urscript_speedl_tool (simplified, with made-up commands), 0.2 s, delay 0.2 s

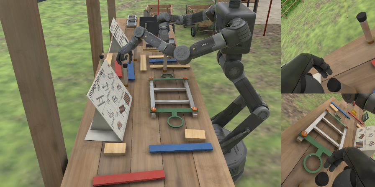R 168 742 1879, 0 100 0, 0 0 -100, 41, tips 15 19 125, 24 74 125, 6 74 125, -10 40 66, -22 39 60. L -109 742 1664, 0 100 0, 99 0 17, 40, tips 15 -19 125, 23 -74 125, 7 -75 125, -10 -40 66, -21 -39 60. Base. Camera 1717, -1 51 86, 100 1 0

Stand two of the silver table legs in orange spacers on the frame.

right: speedl(in_tool([-0.001, 0.001, 0.017, 0.00, 0.00, 0.00]), a=5)
right: rq_move(231)
right: set_thumb([0.000, -0.004, -0.009])
right: set_index([0.001, 0.014, -0.004])
right: set_middle([0.000, 0.015, -0.004])
right: set_ring([0.000, 0.000, 0.000])
right: set_little([0.000, 0.000, 0.000])
left: speedl(in_tool([-0.003, 0.001, 0.018, 0.00, 0.00, 0.00]), a=5)
left: rq_move(230)
left: set_thumb([0.000, 0.005, -0.009])
left: set_index([0.001, -0.015, -0.004])
left: set_middle([-0.005, -0.010, -0.004])
left: set_ring([0.000, 0.000, 0.000])
left: set_little([-0.001, 0.000, -0.006])
set_base([0.000, 0.000, 0.00])
